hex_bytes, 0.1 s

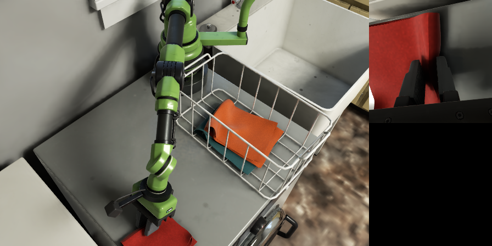R -88 732 275, -22 91 -36, -73 10 68, 19. Camera 752, 0 79 62, 100 0 0

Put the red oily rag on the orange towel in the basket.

8018008007F67F17FDE66
